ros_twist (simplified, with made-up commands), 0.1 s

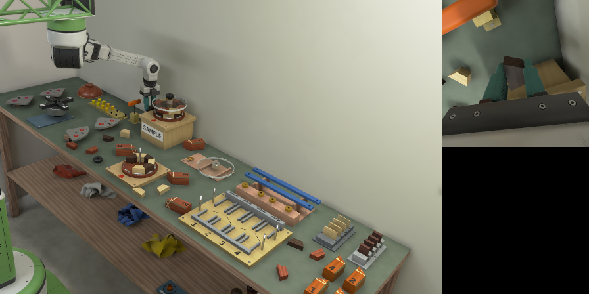R 878 184 118, 1 1 -100, 99 -16 0, 29. Base. Camera -528 -1588 1126, 66 58 -48, 70 -71 10

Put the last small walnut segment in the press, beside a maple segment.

twist: {linear: {x: -0.094, y: -0.034, z: 0.209}, angular: {x: -0.04, y: 0.02, z: 0.11}}
gripper: {position: 0.020}
cmd_vel: {linear: {x: 0.000, y: 0.000}, angular: {z: 0.00}}
